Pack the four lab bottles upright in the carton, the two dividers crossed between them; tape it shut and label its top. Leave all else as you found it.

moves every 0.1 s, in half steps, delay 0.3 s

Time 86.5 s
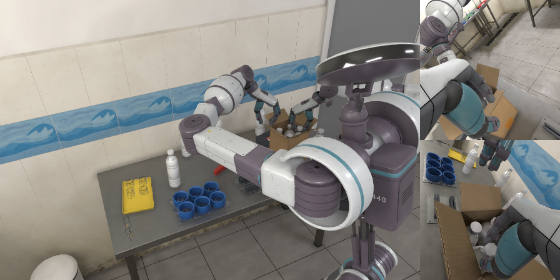C534 R606733604500600500403500524018t522534653i531573654m505572654e734671554 L560709587502600500400502503029t521467653i529417655m505418655e485664493

R500508497
hold
hold
hold
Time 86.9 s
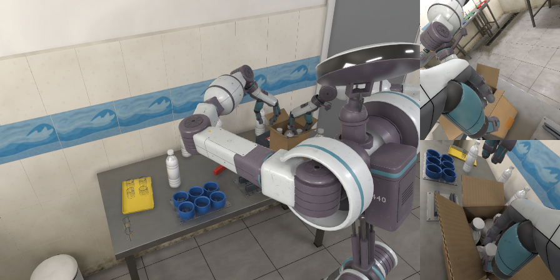C534 R605736605500600500403500524018t521534653i531573654m505572654e734669555 L560709586502600500400502503029t521467653i529417655m505418655e485664493

R501500496t503520495i499488496m501492497
Rt501507499i499496499m501497499
Rt500499500i500501500m500500499
Rm500500499
Rt500499499m500500499
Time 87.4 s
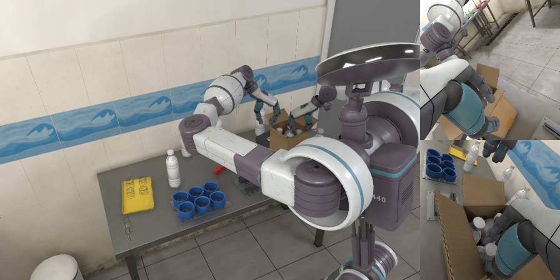C534 R605737605500600500403500524018t521534653i531574654m505572654e733669555 L560709587502600500400502503029t521467653i529417655m505418655e485664493

Rt501498500i500500499m500500499
Rt501496500i500502500m500502500
Rt501494500i500503499m500503499
hold
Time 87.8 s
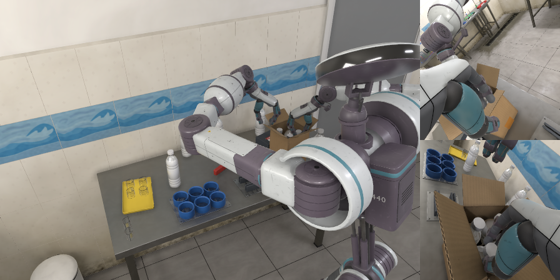C534 R605737605500600500403500524021t520534652i531576654m505575654e733669555 L560709587502600500400502503029t521467653i529417655m505418655e485664493

R503500497t502493501
Rt502493501i500500501
R503500497t502493501m500499501
R501498496t502493500
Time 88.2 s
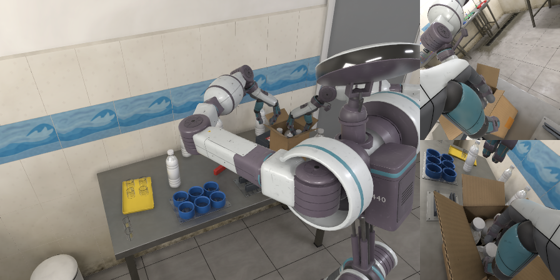C534 R605737605500600500403500524025t520532652i531579653m505577653e733669555 L560709587502600500400502503029t521467653i529417655m505418655e485664493

R503480497
R504458496
R504428496
R503408497t500504501i500502500m500503500
